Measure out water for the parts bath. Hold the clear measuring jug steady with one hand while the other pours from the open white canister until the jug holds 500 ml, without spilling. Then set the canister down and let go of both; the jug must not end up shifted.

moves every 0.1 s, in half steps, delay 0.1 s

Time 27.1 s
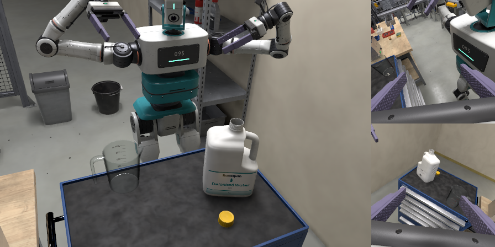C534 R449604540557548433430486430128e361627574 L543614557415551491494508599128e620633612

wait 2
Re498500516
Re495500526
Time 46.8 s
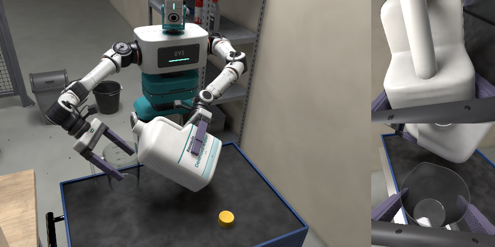C534 R463678444574567490487500401115e400656521 L509661432478527406461586534117e562634560

L502480494492496494500
hold
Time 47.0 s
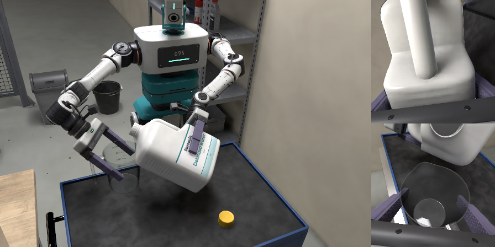C534 R463678444574567490487500401115e400656521 L508661430481523405465589529117e559636559

hold
L502488502
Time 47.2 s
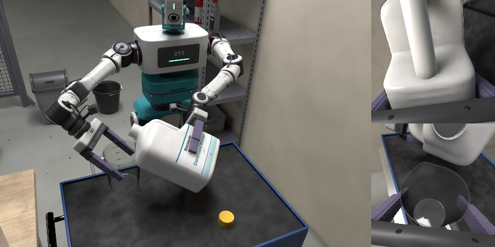C534 R463678444574567490487500401115e400656521 L509660430482524405466589529117e559636559

hold
L500488502496500500500
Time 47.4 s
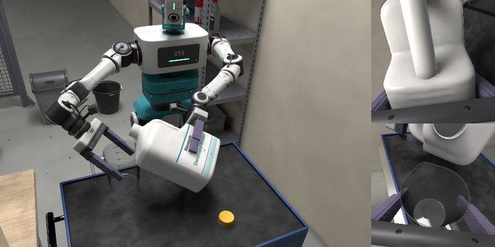C534 R463678444574567490487500401115e400656521 L509660430482523405466589529117e559636559

L502486502496500496500
L504484502496500492500
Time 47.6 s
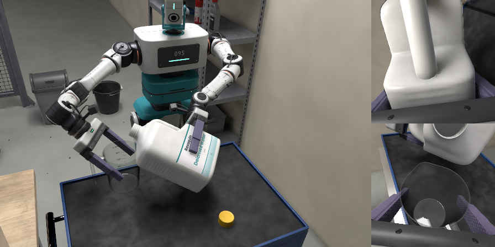C534 R463678444574567490487500401115e400656521 L509660430482523404466590528117e559636559

L506480502496500488500
L506478502496500484500
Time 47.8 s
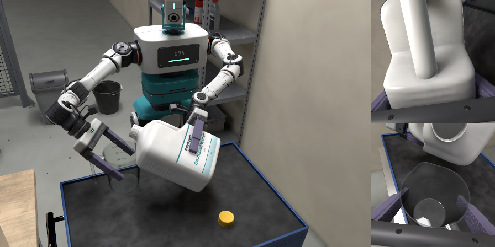C534 R463678444574567490487500401115e400656521 L509660430482523404469591527117e559636559

L508478502494500480500
L508476500493500478500
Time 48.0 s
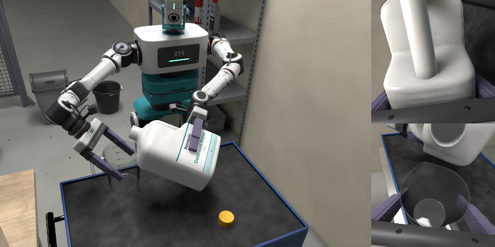C534 R463678444574567490487500401115e400656521 L510659430484524404475593527117e559634559

L506476500495498478500
L504470502494498480500
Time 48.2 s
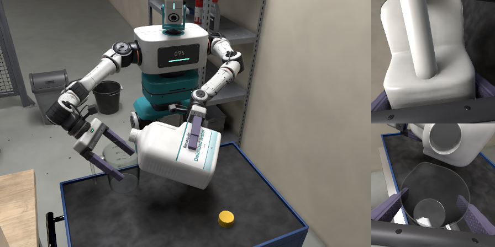C534 R463678444574567490487500401115e400656521 L511658429486523404484595525117e558632559

L502466502494500480500
L500466502494502482500
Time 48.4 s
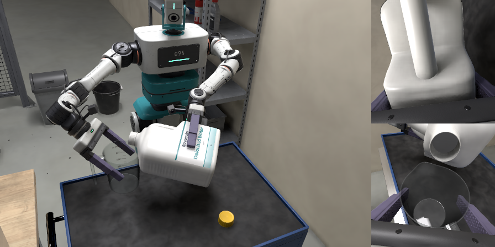C534 R463678444574567490487500401115e400656521 L511656429489523403492597524117e557630559

L498466502496500484500
L500468504496500488500
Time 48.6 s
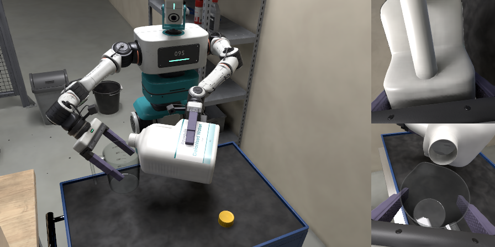C534 R463678444574567490487500401115e400656521 L511654429490523403500597523117e556628559

L500472502496500492500
L502476502496498494500
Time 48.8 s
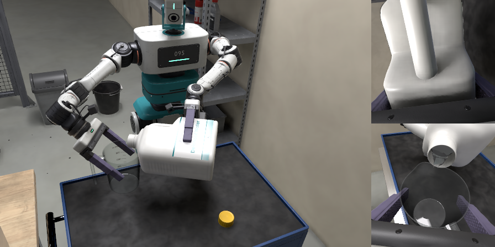C534 R463678444574567490487500401115e400656521 L511651429491523403508597522117e554626560

L498480502496498496500
L498482504
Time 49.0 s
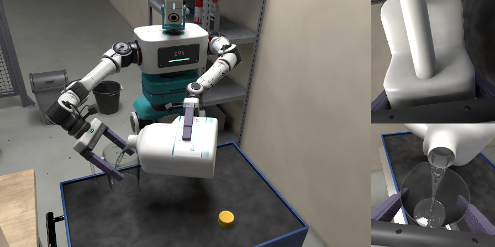C534 R463678444574567490487500401115e400656521 L511650429493522403511597522117e554625560

L500484504498502502500
hold
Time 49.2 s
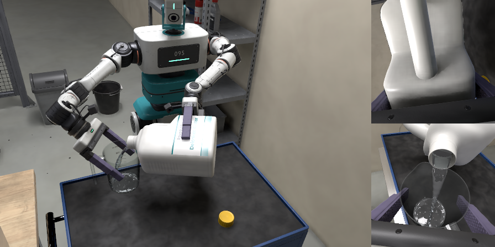C534 R463678444574567490487500401115e400656521 L511650429493522403513597521117e553625560

L498486502498500502500
Le494494500
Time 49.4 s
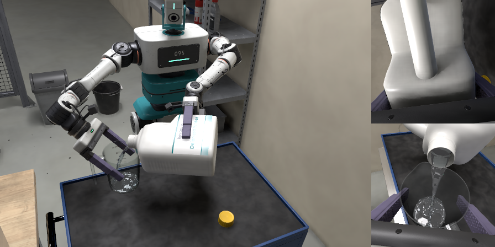C534 R463678444574567490487500401115e400656521 L511649429493522403514597521117e553624560

L498486504500500502500
L500486504500500502500
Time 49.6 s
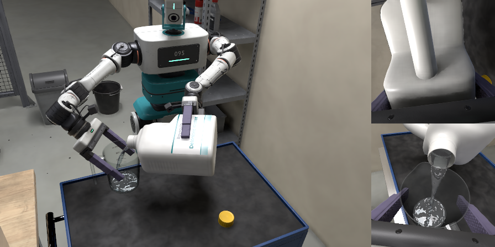C534 R463678444574567490487500401115e400656521 L510649429493522403514597521117e553624560

L500486502498500502500
L500488502498500502500
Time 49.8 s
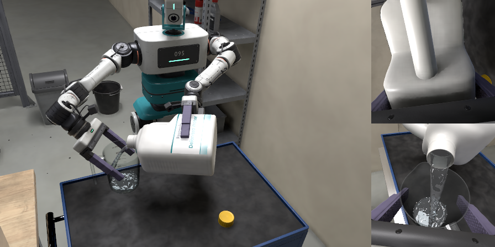C534 R463678444574567490487500401115e400656521 L511649429493522403515597521117e552623560

L500488502498500502500
L500486504
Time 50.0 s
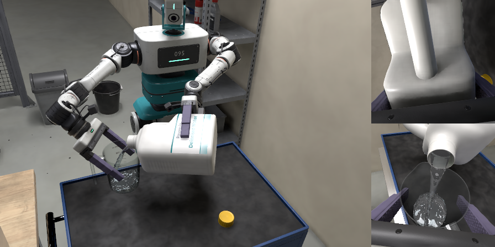C534 R463678444574567490487500401115e400656521 L510648429493522403516597521117e552623560

L498488504498500502500
L498488502
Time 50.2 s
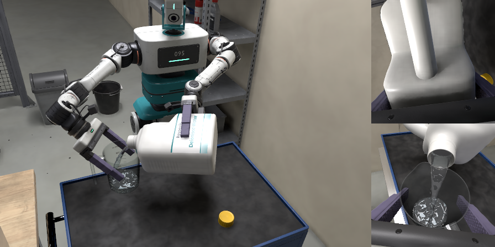C534 R463678444574567490487500401115e400656521 L511648430493522403517596520117e552623560

L498488502
hold
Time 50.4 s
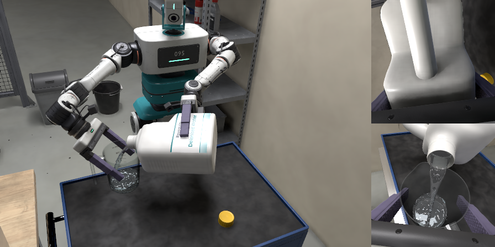C534 R463678444574567490487500401115e400656521 L510648429494521403518596520117e552623560

hold
hold
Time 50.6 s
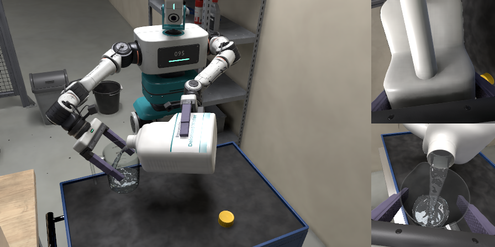C534 R463678444574567490487500401115e400656521 L510648429493521403517596520117e552623560

hold
hold
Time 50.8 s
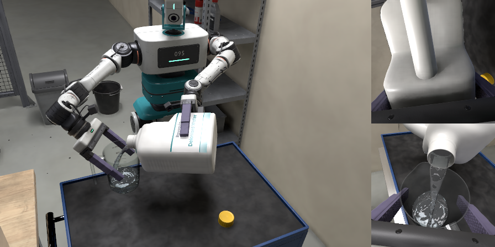C534 R463678444574567490487500401115e400656521 L510647429493521403517596520117e552623560

hold
hold
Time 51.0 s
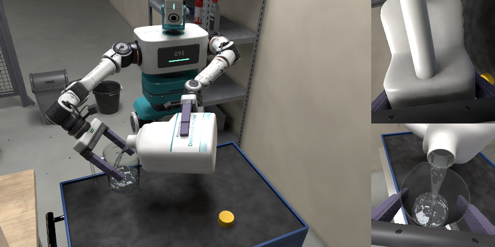C534 R463678444574567490487500401115e400656521 L510647429493521403517596520117e552623560

hold
hold
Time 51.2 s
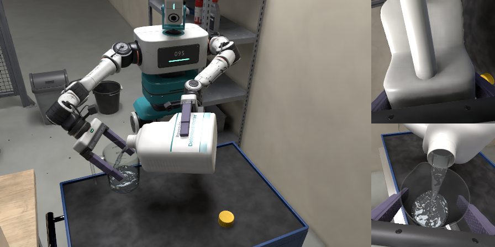C534 R463678444574567490487500401115e400656521 L510647429493521403517596520117e552623560

hold
hold
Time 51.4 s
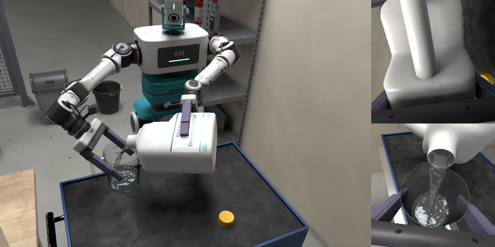C534 R463678444574567490487500401115e400656521 L510647429493521403517596520117e552623560

hold
hold
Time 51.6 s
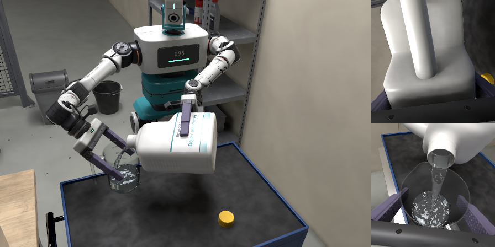C534 R463678444574567490487500401115e400656521 L510647429493521403517596520117e552623560

hold
hold
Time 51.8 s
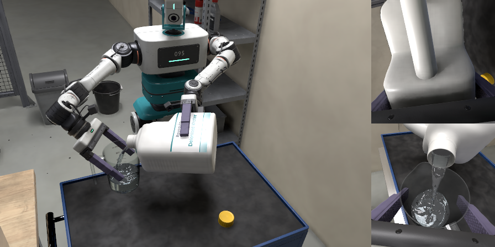C534 R463678444574567490487500401115e400656521 L510647429493521403517596520117e552623560

hold
hold
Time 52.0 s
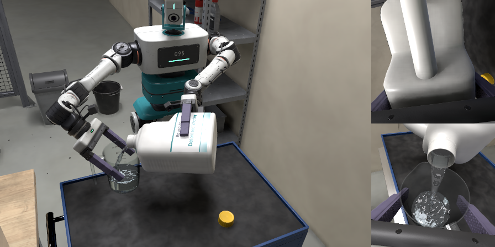C534 R463678444574567490487500401115e400656521 L510647429493521403517596520117e552623560

hold
hold
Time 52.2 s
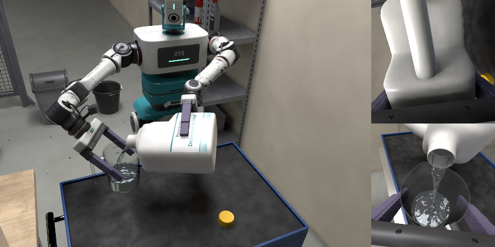C534 R463678444574567490487500401115e400656521 L510647429493521403517596520117e552623560

hold
hold
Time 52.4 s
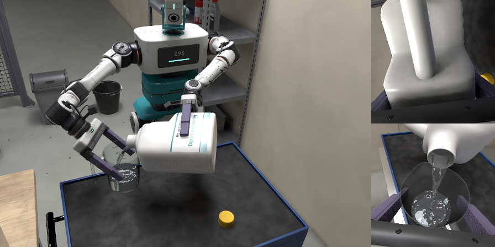C534 R463678444574567490487500401115e400656521 L510647429493521403517596520117e552623560

hold
hold
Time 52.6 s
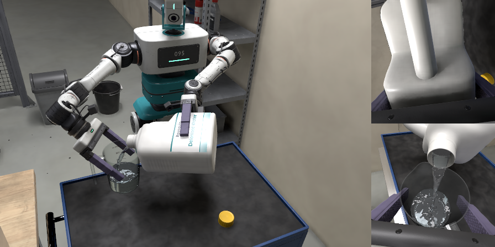C534 R463678444574567490487500401115e400656521 L510647429493521403517596520117e552623560

hold
hold
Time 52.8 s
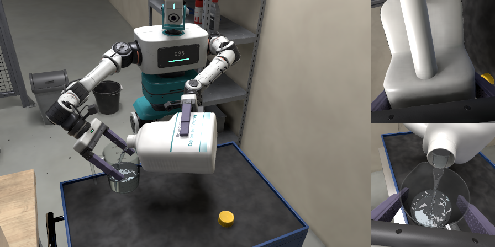C534 R463678444574567490487500401115e400656521 L510647429493521403517596520117e552623560

hold
hold
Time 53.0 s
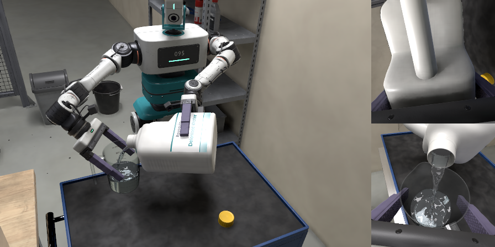C534 R463678444574567490487500401115e400656521 L510647429493521403517596520117e552623560

hold
hold
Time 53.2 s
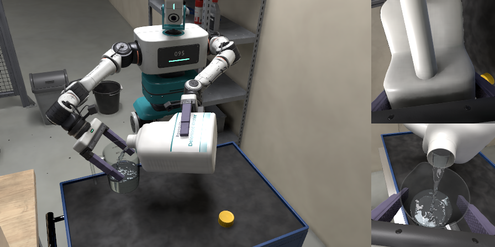C534 R463678444574567490487500401115e400656521 L510647429493521403517596520117e552623560

hold
hold
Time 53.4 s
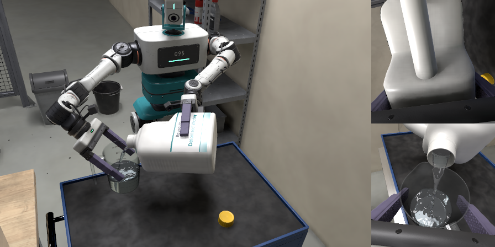C534 R463678444574567490487500401115e400656521 L510647429493521403517596520117e552623560

hold
hold
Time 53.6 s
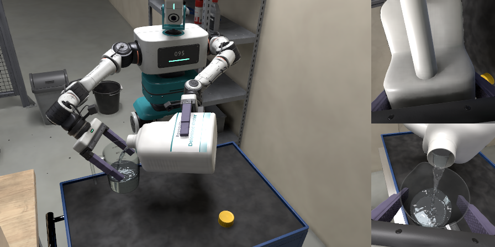C534 R463678444574567490487500401115e400656521 L510647429493521403517596520117e552623560

hold
L502498502500500506500
